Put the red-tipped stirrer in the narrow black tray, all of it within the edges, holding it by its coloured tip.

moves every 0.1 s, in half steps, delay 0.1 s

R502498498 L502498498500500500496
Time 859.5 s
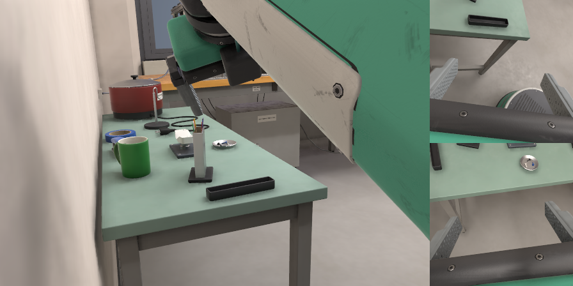C516 R592516493424565504482473595110e708536488 L505518358516563576596474502110e535526243

L501498510
L496496528500500500488
L491496553498500502500
L487494577495502505485
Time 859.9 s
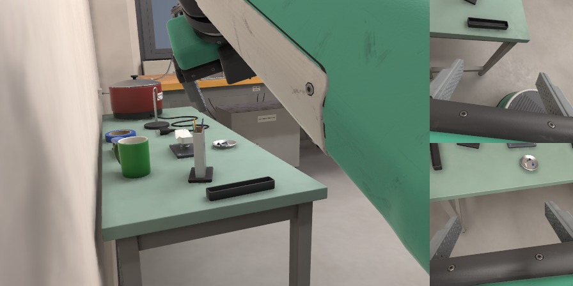C516 R592516493425565504482473595110e708536488 L503518366516564575597474502086e532527250

L487494595493502509500
L484496603490502511483
L483498605488502512500
R502498498 L483498605488502512482
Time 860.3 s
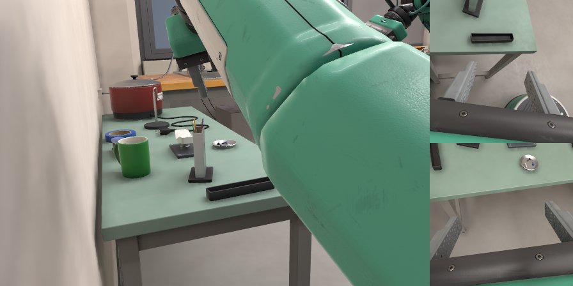C516 R592516493425566504482473595110e708536488 L500518385513570570598481501064e522526272

L483500605488502512500
L481504604488502512484
L481508604488502514500
L482512602488502514487
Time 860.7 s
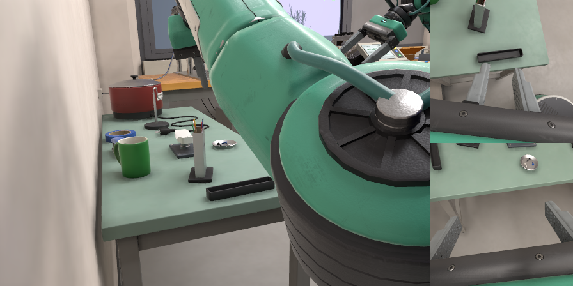C516 R592516494425566504482473595110e708536488 L495519411507578562600491500020e517520295

L482516600488502514500
L482520600488502514493
L480530598486502516500
L481538594485502518500
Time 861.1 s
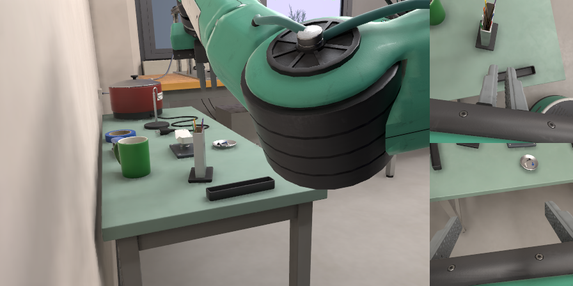C516 R592516494425565504482473595110e708536487 L491525433500585553600501499010e517513318

L484546583488502516500
L487548567490502513500
L489546547493502507500
L494536529497500504500
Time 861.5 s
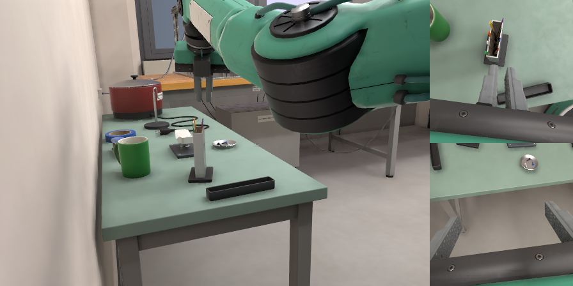C516 R592516494425565504482473595110e708536488 L489535447495588547600508496010e522509335

L498522514
L500508502
hold
hold
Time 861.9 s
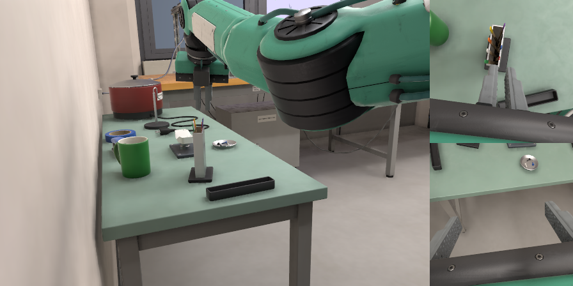C516 R592516493424565504482473595110e708536488 L488537448494588547600509497010e523510337

hold
hold
hold
L501496494
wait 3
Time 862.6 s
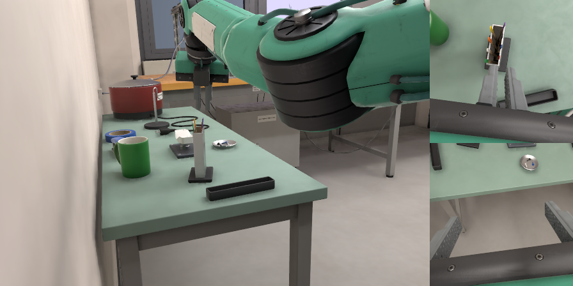C516 R592516493424565504482473595110e708536488 L488537447494588547600509497010e523510336

L498512502
L495526507
L494532511
L496530512
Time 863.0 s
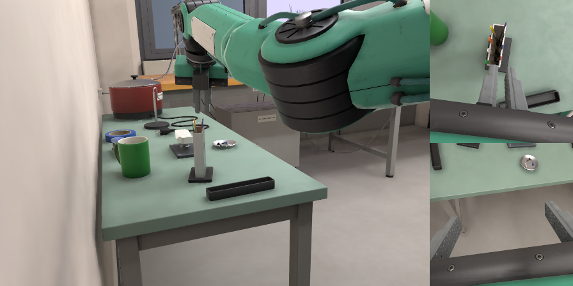C516 R592516494425565504482473595110e708536488 L487542449494588547600509497010e524511338

L497526510
L499522510
L501518508
L501516506
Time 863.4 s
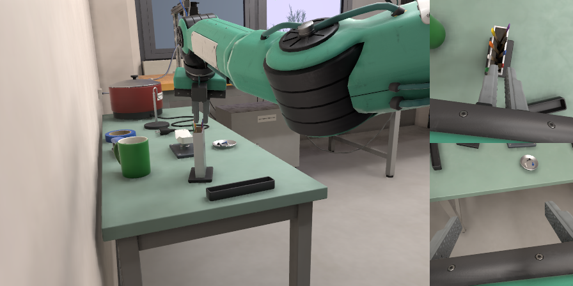C516 R592516493425565504482473595110e708536488 L487547452494588547600508497010e526513341

L499512506
L499510504
hold
hold
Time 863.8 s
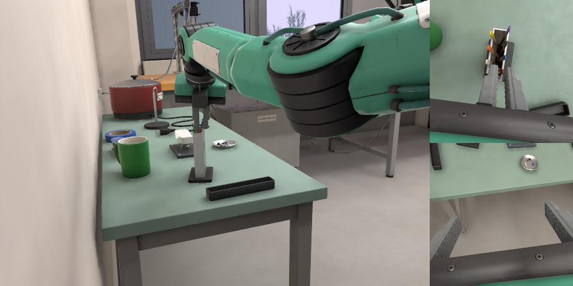C516 R592516494425565504482473595110e708536488 L486550453494588547600509497010e527513342

hold
L500498498500500500490
hold
hold
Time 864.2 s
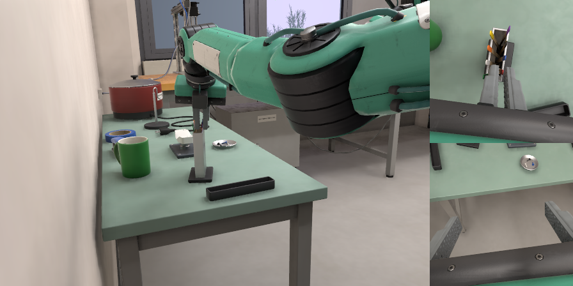C516 R592516493424565504482473595110e708536488 L486550453494588547600509497000e527513343

hold
hold
hold
L503482496
L503464494
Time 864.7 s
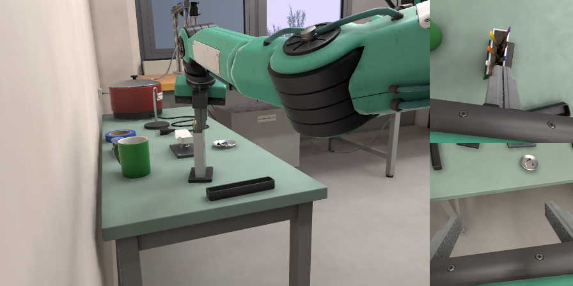C516 R592516494425565504482473595110e708536488 L486548453494588547600509497000e526513343

L503442494e499480508
L505426493
L507410493
L507398491
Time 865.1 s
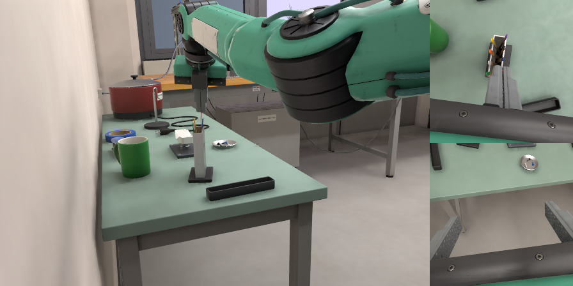C516 R592516494424565504482473595110e708536487 L487534452494588547600509497000e525507342

L507392491
L507394491498502502500
L512412490491506507500
L518434486486510512500
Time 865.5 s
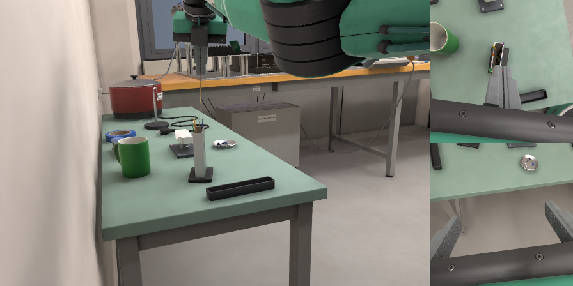C516 R592516493424565504482473595110e708536487 L489513451493589545599511495000e524494344

L523462483479514517500
L525486481475516521500
L527504480475518523500
L529514480475518521500
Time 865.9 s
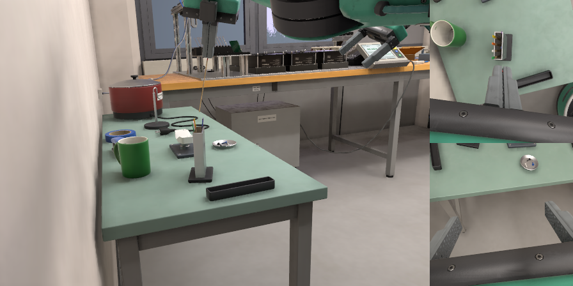C516 R592516494424565504482473595110e708536487 L494509448484594530595523481000e525488346

L531522478475516521500
L535530479475516521500
L535540479475516521500e503516508
L535546479475518521500
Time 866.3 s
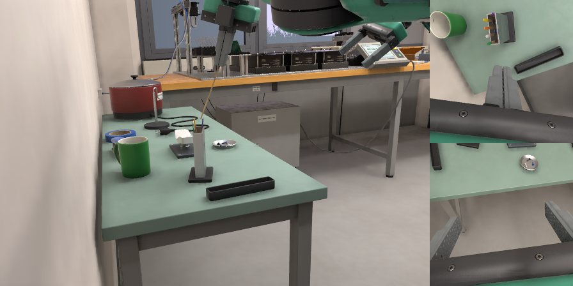C516 R592516494425565504482473595110e708535487 L501515444472595515588532464000e525488346

L535550479475518521500
L535554479475516523500
L535558481475516521500
L535560481475516521500
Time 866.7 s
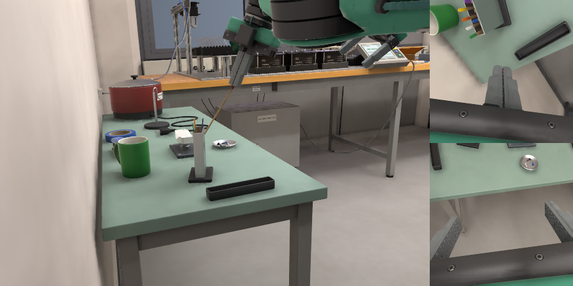C516 R592516494424565504482473595110e708535487 L509529440456590501575537445000e526492347

L533560480475516521500
L531562482475516521500
L527562484475518521500
L524560485475518521500
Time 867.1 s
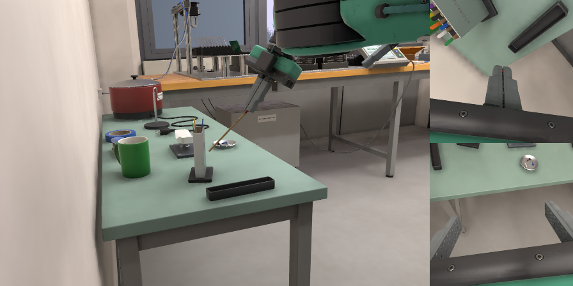C516 R592516494425565504482473595110e708535487 L515543436442581491561536429000e528495350

L522558487475516521500e518504527
L520558487475516521500e522498533
L516552490475516521500
L514550490475516521500
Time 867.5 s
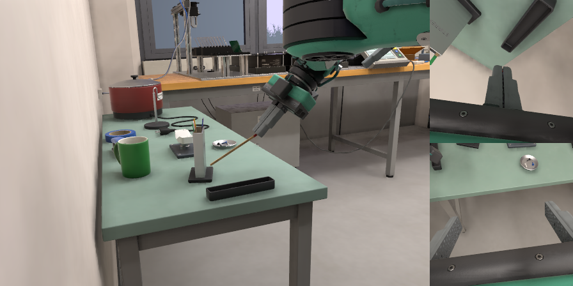C516 R592516494424565504482473595110e708535487 L518554435430570485548530418000e532496355

L511550491479514517500
L507550493484512514500
L505544497491508509500
L504532499
